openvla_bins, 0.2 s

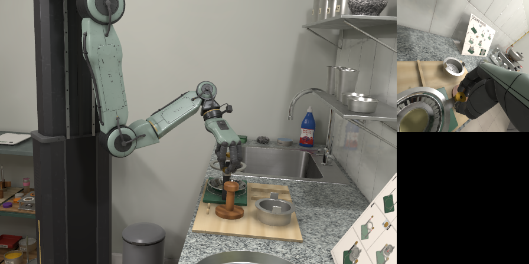R 96 117 1405, -4 97 24, 52 23 -82, 23, tips 20 35 148, 31 77 150, 8 77 149, -13 52 68. Base. Camera 1466, 5 -97 -22

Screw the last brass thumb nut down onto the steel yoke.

128 128 128 128 128 128 18 128 128 128 128 128 128 128 128 128 128 128 128 128 128 128
